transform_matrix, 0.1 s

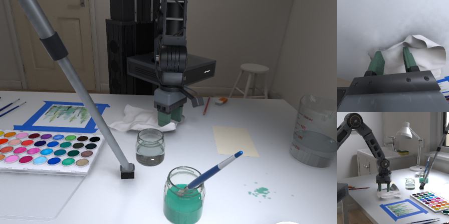R 333 -295 13, 1 1 -100, 10 -99 -1, 47. Camera 759 -800 358, -59 68 -43, 74 67 5
matrix: 0.995 0.104 0.006 0.333 0.104 -0.994 0.012 -0.295 0.007 -0.011 -1.000 0.013; gripper: 0.047

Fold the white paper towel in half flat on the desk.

matrix: 0.994 0.105 0.004 0.331 0.105 -0.994 0.021 -0.291 0.006 -0.020 -1.000 0.010
